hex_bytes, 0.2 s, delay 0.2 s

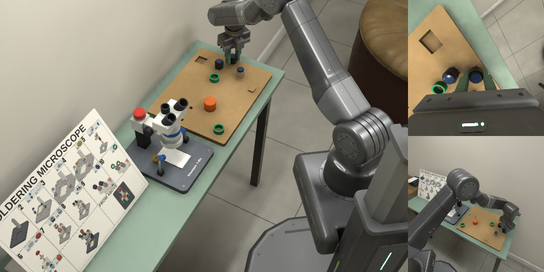R 97 1213 1378, 0 100 0, 86 0 51, 30. Base. Camera 1236, -1 77 64, 100 1 0

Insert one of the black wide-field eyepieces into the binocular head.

7AC7966247FD81E800CD9800800800
